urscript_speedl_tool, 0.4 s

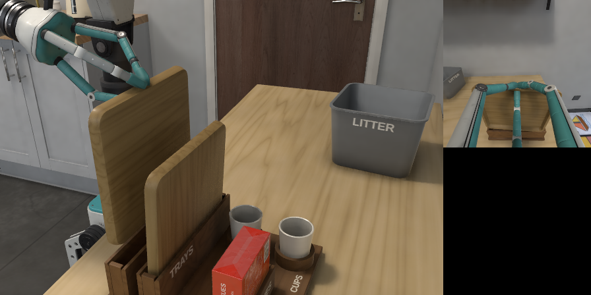R -116 183 582, 86 33 -39, -51 47 -72, 3, tips 0 -4 198, 3 3 199, -13 7 199. Base. Camera 497, -1 44 90, 100 1 0

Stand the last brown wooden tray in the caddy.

speedl(in_tool([-0.005, 0.002, 0.017, 0.02, -0.01, -0.03]), a=5)
rq_move(252)
set_thumb([0.000, 0.000, 0.000])
set_index([0.000, 0.000, 0.000])
set_middle([0.000, 0.000, 0.000])
set_base([0.000, 0.000, 0.000])
